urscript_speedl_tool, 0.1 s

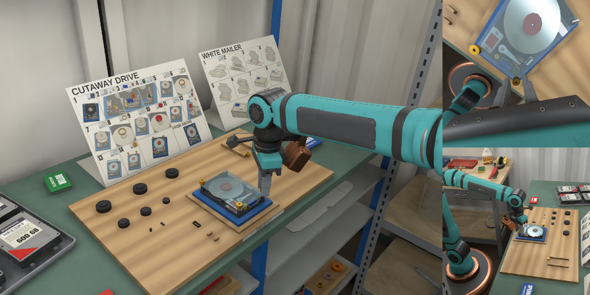R 116 572 772, 0 100 0, -16 0 99, 25. Base. Camera 647, 1 51 86, 100 -1 0

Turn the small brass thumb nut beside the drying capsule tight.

speedl(in_tool([0.003, 0.004, -0.001, 0.00, 0.00, 0.00]), a=5)
rq_move(186)
set_base([0.000, 0.000, 0.00])
